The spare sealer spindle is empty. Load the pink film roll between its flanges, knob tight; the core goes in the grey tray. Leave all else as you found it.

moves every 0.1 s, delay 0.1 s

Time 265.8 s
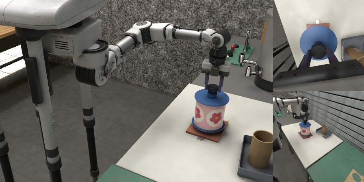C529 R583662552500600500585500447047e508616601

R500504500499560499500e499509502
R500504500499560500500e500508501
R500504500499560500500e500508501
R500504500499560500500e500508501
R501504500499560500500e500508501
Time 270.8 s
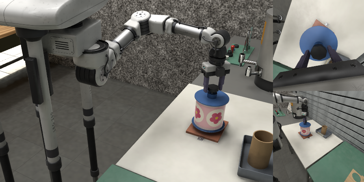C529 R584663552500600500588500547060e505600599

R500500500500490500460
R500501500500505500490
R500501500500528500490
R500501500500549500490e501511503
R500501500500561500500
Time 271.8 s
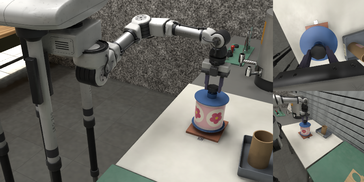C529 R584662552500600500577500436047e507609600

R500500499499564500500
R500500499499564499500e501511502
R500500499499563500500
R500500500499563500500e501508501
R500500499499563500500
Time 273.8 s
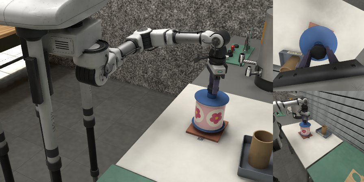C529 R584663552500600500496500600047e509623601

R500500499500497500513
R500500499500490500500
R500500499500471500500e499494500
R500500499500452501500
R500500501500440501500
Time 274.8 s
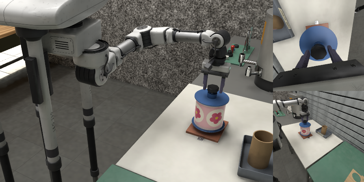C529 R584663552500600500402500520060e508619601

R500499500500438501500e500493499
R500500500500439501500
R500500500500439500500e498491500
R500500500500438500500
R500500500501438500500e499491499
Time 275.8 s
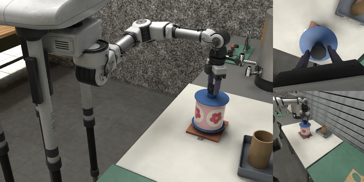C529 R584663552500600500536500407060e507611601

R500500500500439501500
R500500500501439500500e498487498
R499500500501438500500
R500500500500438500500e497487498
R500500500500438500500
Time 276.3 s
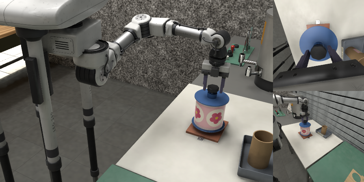C529 R584663552500600500599500487060e506605600

R500500500500441500460e497486497
R500500500500455500460
R500500500500473500460
R500500500500490500500
R500500500500505500460
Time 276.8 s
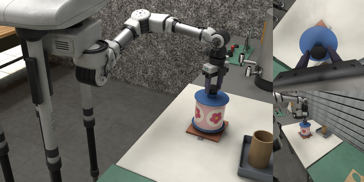C529 R584663552500600500581500559048e505601599

R500500500500527500490
R500500500500546500490e501510503
R500500500500557500490
R500500500500559500500e502510502
R500500500499559500500
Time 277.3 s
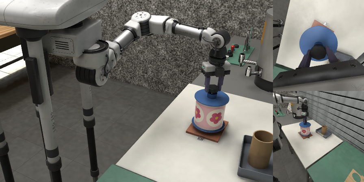C529 R584663552500600500600500500047e506606600

R500500500499559500500e501510502
R500500500499560500500
R500500500499560500500e501510502
R500500500499559500500
R500500500499559500500e501507501
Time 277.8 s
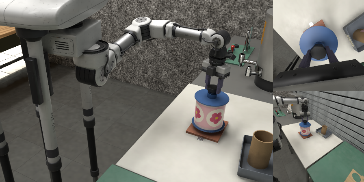C529 R584663552500600500551500414047e507611601

R500500499499559500500
R500500499499559500500e501508501
R500500499499559500500
R500500499499560500500e501509501
R500500499498560500500
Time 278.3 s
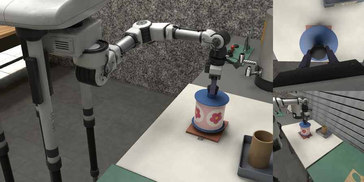C529 R584663552500600501454501411047e508615601

R500500499498559500500e500506501
R500499499499559501500
R500499499499559501500e501505500
R500499499499560501500
R500499499499560501500e501506500
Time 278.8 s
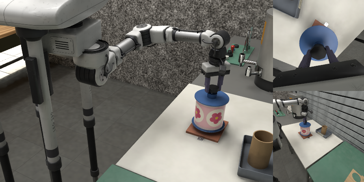C529 R584663552501600501400501494047e508619601

R500499499499559501500
R500499499499559501500e502504499
R500499499500559501500
R500499499500559500500e502503499
R500499499500559500500
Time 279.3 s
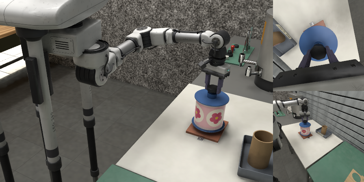C529 R584663552500600500443500582047e508622601

R500499499500556500500e500501500
R500499499500537500500
hold
R500499499500503500500
hold
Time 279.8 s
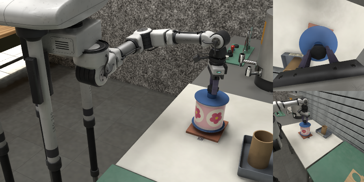C529 R584663552500600500503500600047e509622601

hold
R500499499500497500513
R500499499500490500500
R500499499500471500500
R500499499500451500500e501495499
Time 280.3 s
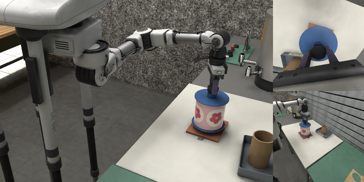C529 R584663552500600500495500600047e509623601

R500499499500439501500
R500500500500436501500e499493500
R500501501500437500500
R500500501501437500500e499494500
R500500500501437500500e499493500
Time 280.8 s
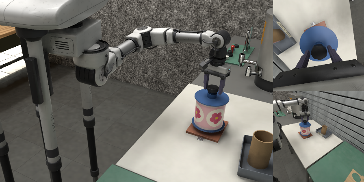C529 R584663552500600500411500546060e508620601

R500500500500437501500
R500500500500438500500e497493501
R500500500500438500500
R500500500501437500500e498491500
R500500500500437501500
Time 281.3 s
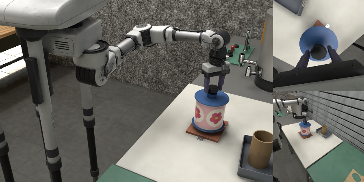C529 R584663552500600500418500443060e508617601

R500500501500437501500e498491500
R500500500500437500500
R500500500501437500500e497490500
R499500500500438500500
R500500500500438500500e498489499
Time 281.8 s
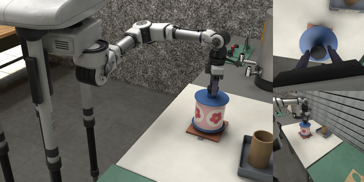C529 R584663552500600500513500401060e507613601

R500500500500437500500
R500500500500437501500e498487498
R500500500500437500500
R500500500500437500500e498488498
R500500500500438500500
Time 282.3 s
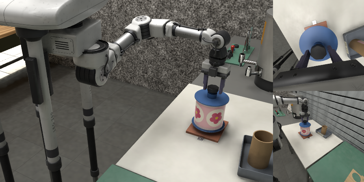C529 R584663552500600500594500465060e506607600

R500500500500438500500e498487497
R500500500500440500460
R500500500500454500460
R500500500500473501460
R500500500500490500460
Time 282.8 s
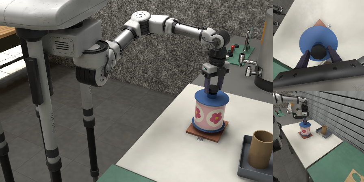C529 R584663552500600500583500555050e506603599

R500500500500505500460e499497500
R500500500500528500490e500502501
R500500500500549500490
R500500500500561500490e502514503
R500500500499564500500
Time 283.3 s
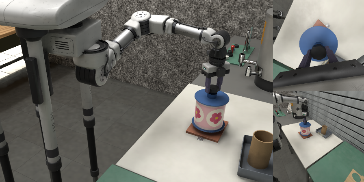C529 R584663552500600500598500518046e506605600

R500500499499564500500e502512502
R500500499499563500500
R500500499499563500500e501509502
R500499499499564500500
R500499499499564500500e500509502
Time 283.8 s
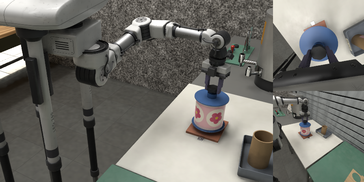C529 R584663552500600500561500421046e507611601

R500499499499564500500
R500499499499563500500e501509501
R500499499499563500500
R500499499499564500500e499507502
R500499499498564500500
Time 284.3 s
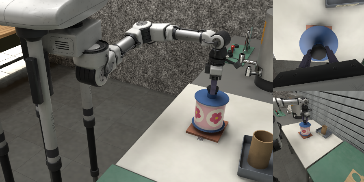C529 R584663552500600501457501410046e508616601

R500499499498564500500e500507501
R500499499498563500500
R500499499499563501500e501506500
R500499499499564501500
R500499499499564501500e501505500
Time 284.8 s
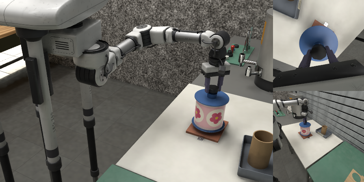C529 R584664552501600501400501498046e508620601

R500499499499564501500
R500499499499563501500e502504499
R500499499500563501500
R500499499500564500500e503502498
R500499499500560500500
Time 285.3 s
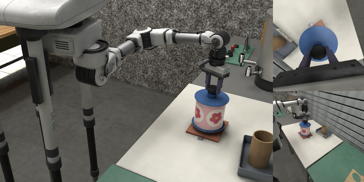C529 R584664552500600500453500588046e508622601

R500499499500539500500
R500499499500516500500
hold
hold
R501499499500497500514
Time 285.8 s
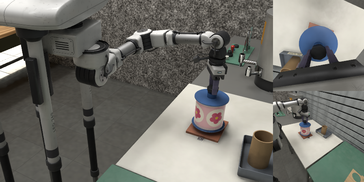C529 R584664552500600500497500600046e509623601

R500499499500491500500e501495499
R500499499500472500500
R500499499500452500500e501494499
R500499499500440501500
R500500501501437501500e499492500
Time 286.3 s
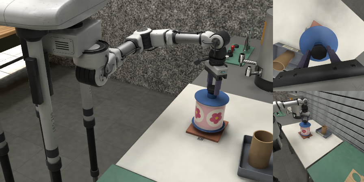C529 R584663552500600500454500589060e509622601

R500501501501437500500
R500500501501438500500e499493500
R500500500500438500500
R500500500500438500500e499494500
R500500500500438500500
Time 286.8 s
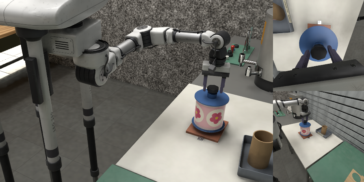C529 R584663552500600500400500500060e508619601

R500500500500438500500e498491500
R500500500500438500500
R500500500500438501500e499490499
R500500500500438501500
R500500500500438500500
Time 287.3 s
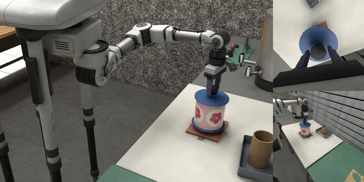C529 R584663552500600500452500412060e508615601

R500500500500438500500e498492500
R500500500500438500500
R500500500501438501500e498489499
R500500500500438501500
R500499500500438500500e499489498
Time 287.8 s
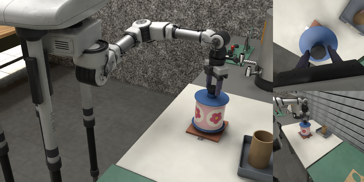C529 R584664552500600500555500416060e507611601

R500500500500438500500
R499500500500438500500e498487498
R500500501500438500500
R500500500501438500500e498486497
R500500500500441501460
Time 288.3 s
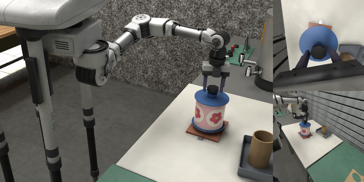C529 R584663552500600500600500509060e506605600

R500500500500455500460
R500500500500473500460e498493499
hold
R500500500500505500500
R500500500500528500460
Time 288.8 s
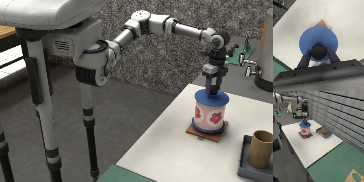C529 R584663552500600500581500559046e506603599

R500500500500549500490e501510503
R500500500499560500490
R500500499499562500490e502511502
R500500499499563500500
R500500499499563500500e501511502
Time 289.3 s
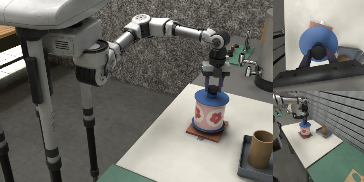C529 R584664552500600500597500476046e506608600

R500500499499563500500
R500500500499563500500e502510501
R500500499499563500500
R500500499499562500500e501508501
R500500499499562500500
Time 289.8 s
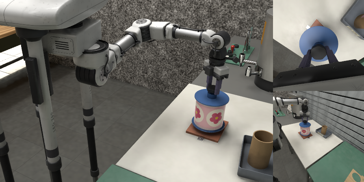C529 R584664552500600501523501403046e507614601

R500500499499563500500e501509501
R500499499499563500500
R500499499499563500500e500506501
R500499499499563500500
R500499499499563501500e501505500
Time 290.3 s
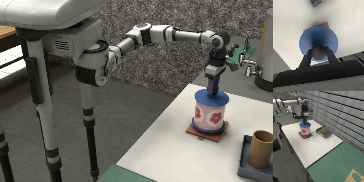C529 R584664552501600501425501434046e508617601

R500499499499563501500
R500499499499562501500e501506500
R500499499499562501500
R500499499499562501500e502504499
R500499499499559501500
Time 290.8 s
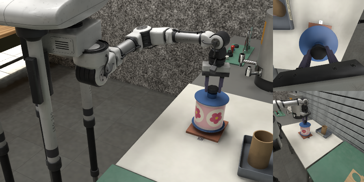C529 R584664552501600500407501536046e508621601

R500499499499556501500e502503499
R500499499500554501500
R500499499500553501500e503501498
R500499499500553501500
R500499499500551500500e503500498
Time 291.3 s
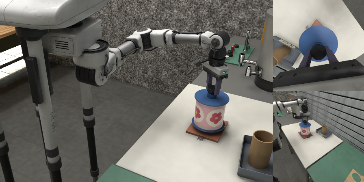C529 R584664552500600500474500597046e509623601

R500499499500535500500
hold
R500499499
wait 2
R500499499500504500520
hold
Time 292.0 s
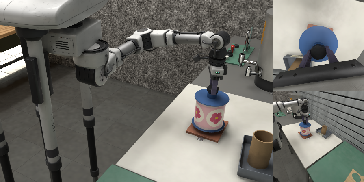C529 R584664552500600500510500599046e509623601

R500499499500503500500
hold
hold
hold
hold
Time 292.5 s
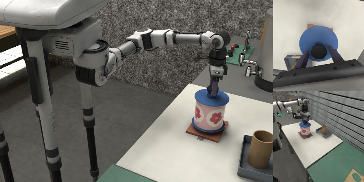C529 R584664552500600500513500599066e509623601

hold
R500494500500500500540
R500483500500500500540e498486500
R497469500500500500530e496470499
R490459499e492465500
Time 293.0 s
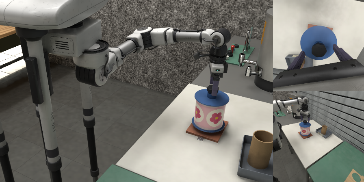C529 R583657552500600500513500599106e508617601

R481455497e486461501
R472458495e479460503
R470465494e478468504
R473474495
R482484497
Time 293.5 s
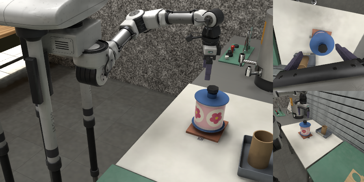C529 R571638549501600500513500599110e500601602

R492493499
hold
R500500500
hold
hold
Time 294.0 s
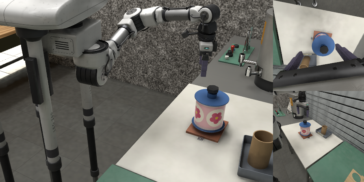C529 R569636549500600500513500599110e499601603

hold
hold
hold
hold
hold
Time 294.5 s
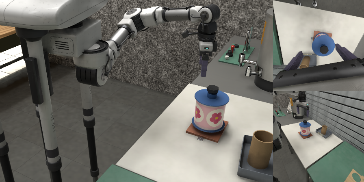C529 R569636549500600500513500599110e499601603

done
